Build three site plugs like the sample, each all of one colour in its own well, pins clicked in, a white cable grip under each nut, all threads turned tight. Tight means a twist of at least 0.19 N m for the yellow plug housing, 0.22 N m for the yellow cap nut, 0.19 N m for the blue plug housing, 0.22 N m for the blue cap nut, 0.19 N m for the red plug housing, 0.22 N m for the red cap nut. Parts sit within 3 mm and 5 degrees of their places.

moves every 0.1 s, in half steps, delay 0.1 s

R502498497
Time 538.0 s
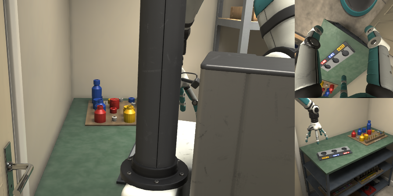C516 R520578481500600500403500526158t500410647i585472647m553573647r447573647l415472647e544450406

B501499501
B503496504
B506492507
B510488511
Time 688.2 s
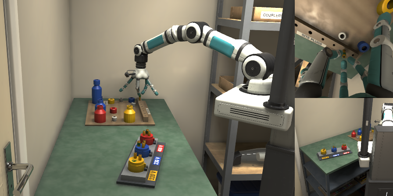C516 R494624714500600500527500596020t500483647i609465633m511515647r490515647l389464631e562527645

R503510500t500505500m497496500r503496500
Rt500505500m497496500r503496500l499500499
Rt500505500m497496500r503496500
Rt500507496m496494496r504494496
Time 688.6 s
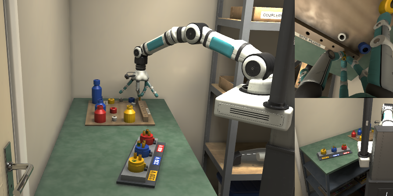C516 R494626714500600500527500596010t500488647i609465633m508511647r492511647l388463630e562528646

Rt500521484i501499499m488483486r512483486l502501501
Rt500533470i498500501m481474474r519474474l504501504
Rt500535467i496501503m480473472r520473472l506502505
Ri495502504l506502504
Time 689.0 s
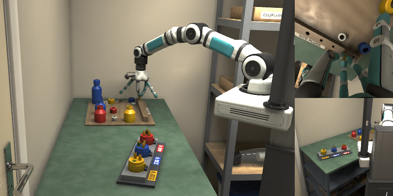C516 R494626714500600500527500596006t500490645i606465635m507510646r494509646l393465634e562528646

R503494500t500533469i497501503l505502504
R501480498t500533470i498501501m481472472l506502504
R501462498l506502504
R502440497499498502500i498501501
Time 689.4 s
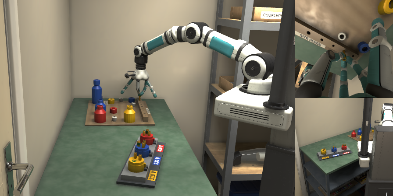C516 R494624714500600500527500596006t500490645i600467640m507510646r494509646l400467639e562528645

R503420492499494502500i495502503l505502503
R504402472500490500500i494502504l505501503
R504394450500484500500
R503408421500480500500
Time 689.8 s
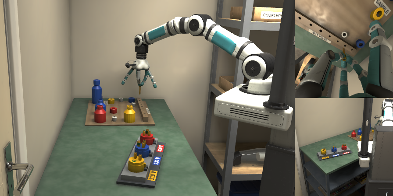C516 R494607710500600500521500598006t500490645i595469643m507510646r494509646l406469643e565518642

R504430397498476499500
R503454381498474499500
R504472374500476500500
R503488371500476500500
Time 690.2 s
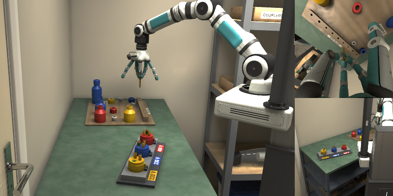C516 R494594688500600500504500600006t500490645i594470644m507510646r494509646l407469644e569499629

R503494371498478499500
R505496372498478499500
R505498372498476499500
R506498371497476500500
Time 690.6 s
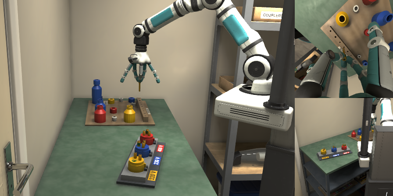C516 R494593660500600501487499599006t500490645i594470644m507510646r494509646l407469644e574487615

R506498371497476500500
R505496372500476500500
R505496372500476500500
R505498372498474499500
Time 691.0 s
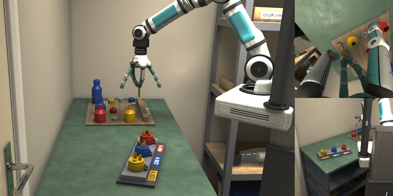C516 R494593633500600501469499595006t500490645i594470644m507510646r494509646l407469644e578481603

R505498372497474500500
R502496373499474502500
R505496372500474500500
R505496372498476499500
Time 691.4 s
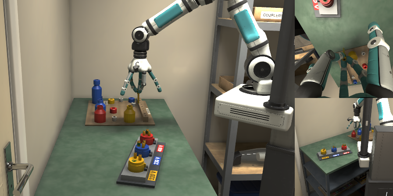C516 R494592605500600501452499587006t500490645i594470644m507510646r494509646l407469644e581478593

R505498372497476500500
R505498372497474500500t500532471i500500499m480472471
R505498372498474499500
R505496372500476500500i499500500
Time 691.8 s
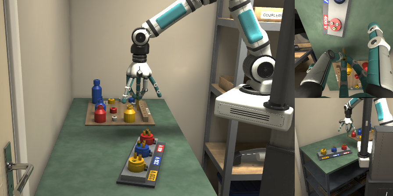C516 R494592578500600501436500577006t500490645i593470644m507510646r494509646l407469644e582477584

R505496372499478502500i496501502
R507496374497478500500
R505498372497476500500
R505498372497476500500
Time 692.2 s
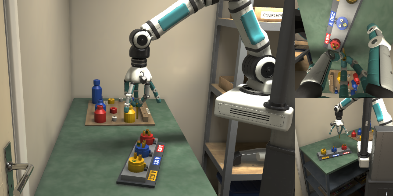C516 R494592550500600501424500565006t500490645i590471645m507510646r494509646l407469644e580478576

R505500372500478500500
R504506374500478500500
R503516376497476500500
R505532385497478500500
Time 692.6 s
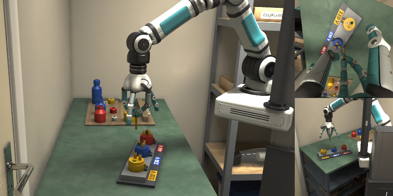C516 R494593523500600501414499551006t500490645i589471645m507510646r494509646l407469644e576483565

R504548400499480502500
R504560430500484500500
R503560460498490499500
R502546484497494500500
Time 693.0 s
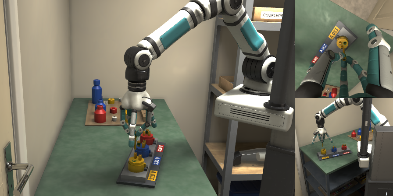C516 R494604504500600501408500539006t500490645i589471645m507510646r494509646l407469644e570492553

R501528496
R503512500499498502500
hold
Rt500532472m480471470r520474472
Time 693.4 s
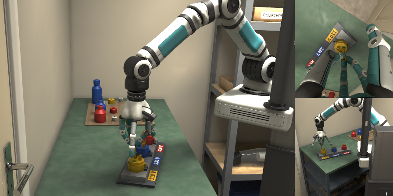C516 R494610502500600500407500537006t500490645i589471645m507510646r494509646l407469644e568495551

hold
hold
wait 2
R502498504
hold
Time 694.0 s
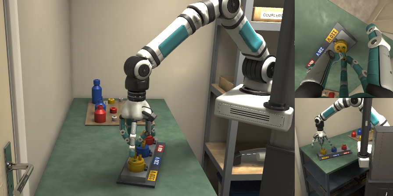C516 R494610502500600500407500537005t500490645i589471645m507509646r494509646l407469644e568495551

hold
hold
R505502504498500503500
R505508506495500506500
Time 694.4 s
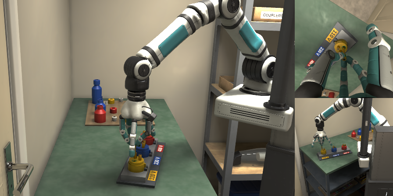C516 R494610503500600500407500537005t500490645i589471645m507509646r494509646l407469644e568495551

R504514505
R502520501
R503526500
R503528500
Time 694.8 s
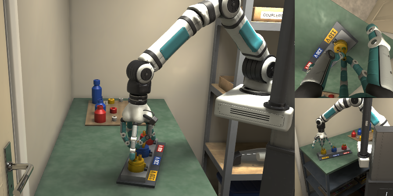C516 R495614503497600498407498537005t500490645i589471645m507509646r494509646l407469644e568495551

R503530502
R502532501
R502534501
R503538502
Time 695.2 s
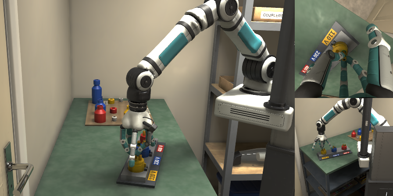C516 R494620503497600498407498537005t500490645i589471645m507509646r494509645l407469644e566497550

R503536502
R503526502
R503520502t500534469m481473473r519474474
R503520502500500500500
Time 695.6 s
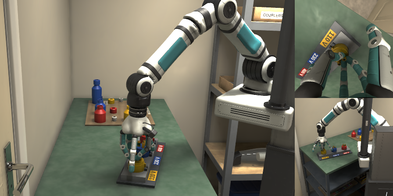C516 R494624503496600498407498537005t500490645i589471645m507509646r494509645l407469644e564499549

hold
hold
R503508502t500527479m485479481r515479482
R502498501t500510494m494492495r506492495
R500498500t500499500m500499500r500499500
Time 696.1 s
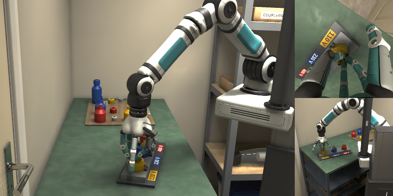C516 R495624503496600498407497537006t500490645i589471645m507510646r494509645l407469644e565499549

R500498500m500500499r500500499
Rt500500499m500500499r500501499
R500500500m500501499
Rt500498499m502502500r499502500
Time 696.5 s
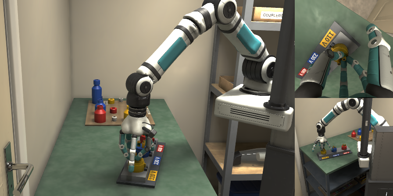C516 R494624503497600498407498537010t500487645i589471645m508511646r492510646l407469644e565499549

Rt500497499m502503500r499503500
hold
Rm501501500
Rt500499501i509497495m501501500r499501500l493498495
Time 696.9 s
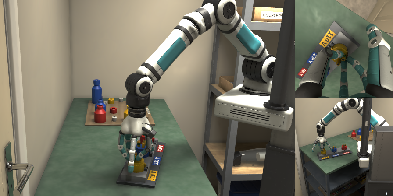C516 R494624502497600498407498537016t500485644i589471645m510514646r491513646l407469644e564500549

R503494500t500498502i513496492m501501501r498501501l489497493
R503480500t500498502i515495491r498502501l485495489
R502466501t500498501i514495490l488496491
R503462502i511496491l491497493
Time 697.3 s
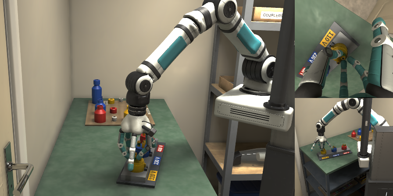C516 R494622502497600498407498537020t500482646i603466637m511515647r490514646l395466636e565499549

R503468502i507498494l494498495
R502482501i504499496
R500492500
Ri501500499
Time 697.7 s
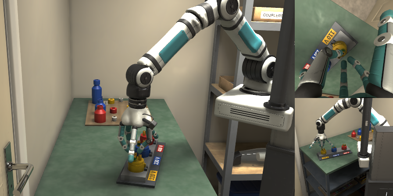C516 R494616503497600498407498537021t500482646i611464630m511515647r489515647l387463629e567496550

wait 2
Rt500496501i499500501m503503501r498503501l501501501
Rt500479506i493502506m513517506r488517506l507503506
Rt500455506i483505512m527538506r473537506l517506512
Rt500441500i477508515m536549500r464549500l523507514
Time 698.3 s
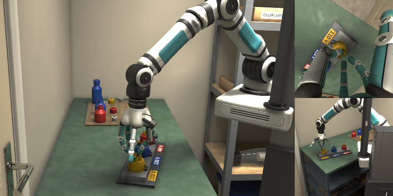C516 R494617502497600498407498537033t500475649i611464631m514519649r486519648l390464631e567496550

Rt500453495i480507512m530542494r469542494l520506511
Rt500471493
Rt500487496
Rm503504498
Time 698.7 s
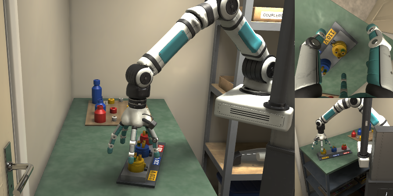C516 R494617502497600498407498537154t500415648i588472646m550569649r450569648l412471645e567496550

hold
Rt500501500
R501490508t500501500
R495480519
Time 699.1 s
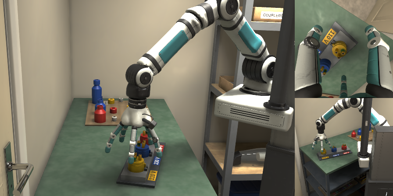C516 R494617502497600498407498537158t500409646i586472647m552572647r447572646l414472646e567496550

R483476548500496500500
R472478582502494501500t500501500i499500500r501499500l502501500
R462482605502492501500t500504500i495501500m498497500r503496500l505502500
R459490615501490498500t500508500i493502500m496494500r505494500l508503500
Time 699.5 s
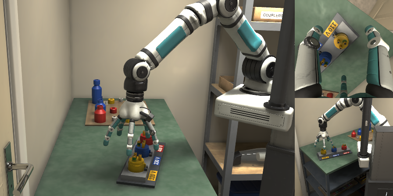C516 R490613512496600498406497535158t500410646i586472647m553572647r447572646l415472646e567493556

R458494617501488498500t500510500i491503500m494492500r506493500l509503500
R458498617501488498500t500510500i491503500m494492500r506492500l509503500
R460498618503488500500t500508500i490503500m494492500r506492500l510503500
R458498619503488500500t500506500i490503500m494491500r506491500l510503500
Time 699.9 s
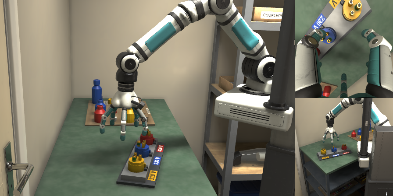C516 R482611537498600498404498527141t500422647i575476647m546564647r454564647l426476647e564492566

R457498618502486501500t500505500i490503500m494491500r506491500l511503500
R458498617502486501500t500506500i490503500m494491500r507491500l511503500
R460498618503488500500t500507500i490503500m494491500r507491500l511504500
R460498618501488498500t500508500i490503500m493491500r507491500l511504500
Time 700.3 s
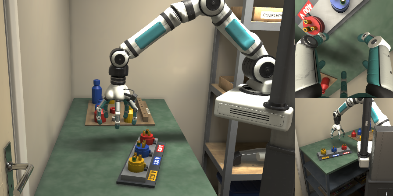C516 R472612562498600499401498517119t500430647i563479647m539553647r462553647l438480646e559494576

R458498617501488498500t500508500i490504500m493491500r507490500l511504500
R458498617502488501500t500508500i489504500m493491500r507490500l511504500
R460498618502488501500t500508500i489504500m493491500r507490500l511504500
R460498618502488501500t500508500i489503500m496495500r503496500l505501500
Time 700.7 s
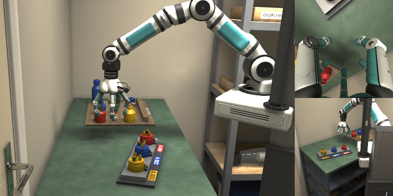C516 R463612587499600499400499508094t500439647i551483647m531543647r470542647l451484647e554499587

R460500618503488500500t500509500i495502500m497496500r503496500l505501500
R458500617503488500500t500510500i496501500m497496500l503501500
R460502613500488500500t500505500i497501499m498497499l502501500
R462506607500488500500t500513497i480506494m488483494r512483494l519506495
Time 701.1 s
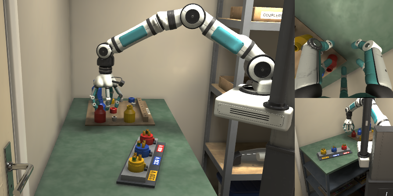C516 R454612612500600500400500499076t500451647i542486647m526536647r474536647l458486647e548509598

R468510594502490501500t500502500i499500500m500499500r500499500l501500500
R475514574t500502500i504499501m502503501l497499501
R485516549
R492516527
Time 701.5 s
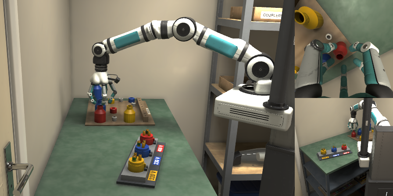C516 R447614633500600500400500492064t500457646i536488646m523531646r477531646l463488646e542523607

R497510510
hold
R504498501500500500500
hold
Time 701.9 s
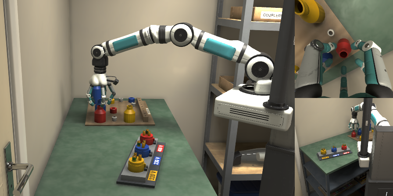C516 R446617636500600500400500492069t500457646i541487647m525534647r475534647l460487647e541527609

hold
R503508500
R503522500
R504538501
R504546501
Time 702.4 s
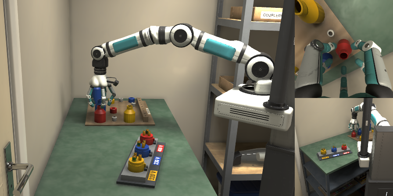C516 R446619636500600500400500492069t500457646i541487647m525534647r475534647l460487647e541529609

R504548501
R503544500t500501500i498501500m499499500r501498500l502501500
R503534500t500505500i495502500m497496500r504496500l506502500
R503520500t500508500i492503500m495493500r505493500l509503500
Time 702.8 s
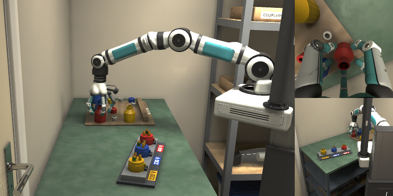C516 R446630636500600500400500492069t500457646i540487647m525534647r475534647l460487647e539534610

Rt500510500i495501500r503496500l505502500
Rt500504500i495501500m497496500r503496500l506502500
Rt500502499i494502498m497496498r504495498l506502498
Rt500510496i483505493m490486493r511485493l517505493
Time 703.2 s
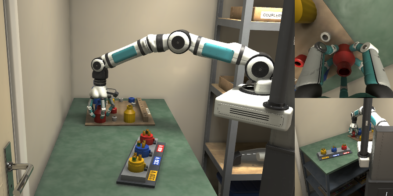C516 R446633636500600500400500492056t500464647i535489647m521530647r479530647l466489647e539535610

Rt500519492i473508487m483477487r516477487l527509486
Rt500521491i470510485m482475485r518475485l530510484
Rm482476486
Rt500520491
Ri471509485
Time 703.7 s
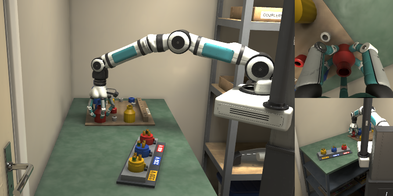C516 R446633636500600500400500492052t500466646i533490646m520528646r480527646l468489646e539535610

hold
hold
hold
R506498499
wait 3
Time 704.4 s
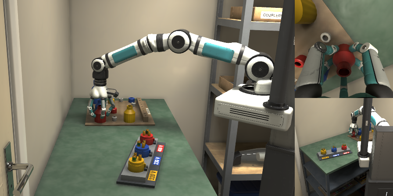C516 R446633636500600500400500492052t500466646i533490646m520528646r480527646l468489646e539535610

R505480496500494500500
R510464490500486500500
R529450469502470501500
R549448447500456500500
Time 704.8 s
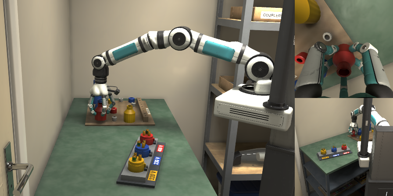C516 R447628634500600500401500485052t500466646i533490646m520528646r480527646l468489646e540531609

R553454438500440500500
R550470442500426500500
R547478445500420500500
R547480445498420499500
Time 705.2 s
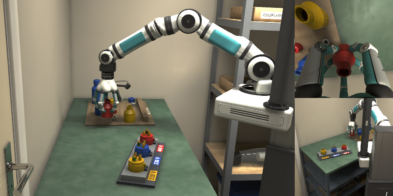C516 R458620622499600500419500441052t500466646i533490646m520528646r480527646l468489646e546513603

R551480441500420497500
R553482438501420498500
R555482436500420500500
R556482437500420500500
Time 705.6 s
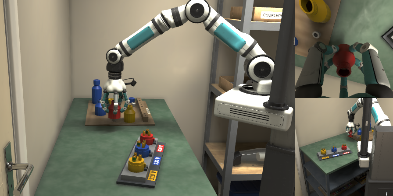C516 R468617609500600501465501406052t500466646i533490646m520528646r480527646l468489646e553501597

R556482437498420499500
R555484436498420499500
R556484434500420500500
R556482434500418500500
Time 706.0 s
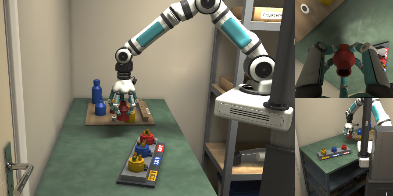C516 R479614595500600500524500403052t500466646i533490646m520528646r480527646l468489646e561492591

R557482436500418500500
R553484438498420499500
R552486439498420499500
R551488441500420500500
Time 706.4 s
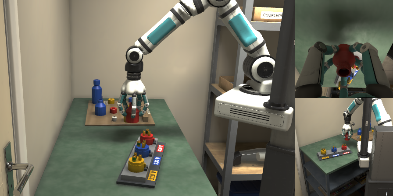C516 R490611581500600500574500433052t500466646i533490646m520528646r480527646l468489646e569485585

R550492445500422500500
R548494448501428498500
R545498449498448499500
R544502450498470499500
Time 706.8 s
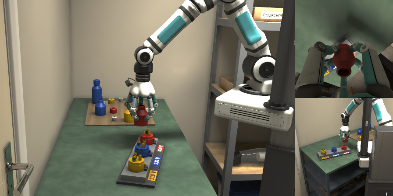C516 R500610569500600501598500481052t500466646i533490646m520528646r480527646l468489646e576481580

R533508464500482500500
R519510482500488500500
R508506493
hold
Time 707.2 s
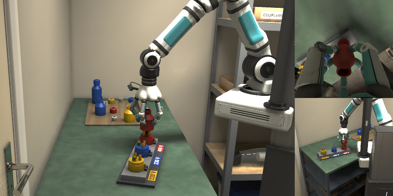C516 R505612562500600501600500494052t500466646i533490646m520528646r480527646l468489646e578479577

hold
hold
Rr519477486l529510485
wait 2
R504506501
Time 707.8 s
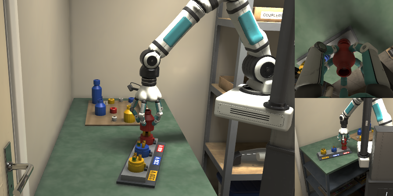C516 R505612562500600500600500494052t500466646i533490646m520528646r480528646l468490646e578479577

R506512502
R504516501
R504518501
R503520500
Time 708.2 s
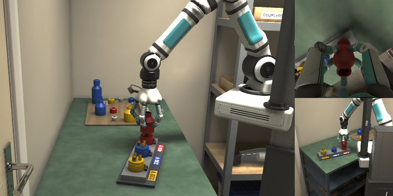C516 R505615562500600500600500494052t500466646i533490646m520528646r480528646l468490646e577480577

R502520501
R502516501
R503512502
R503506500
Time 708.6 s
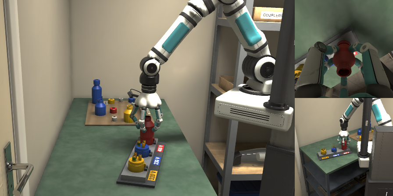C516 R505619562500600500600500494052t500466646i533490646m520528646r480528646l468490646e574482576

hold
hold
R503500500500532500500t500518492i473508487m484479488r516478487l526509487
R503500500500564500500t500515494i477507490m486482491r514482490l522507490
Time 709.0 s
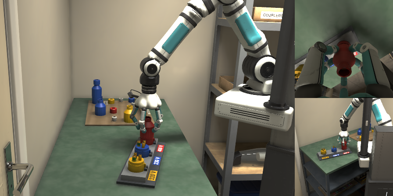C516 R505620562500600500600500492053t500466646i533490646m521528646r480528646l468490646e574482576

R503500500499588502500t500513495i480506492m488485493r512484492l519506492
R503500500499602502500t500511496i483505493m489487494r510486494l516505493
R503500500500610500500t500510496i484505494m490488494r509487494l515505494
R503502500498610499500t500510496i485505494m490489495r508488495l514504494
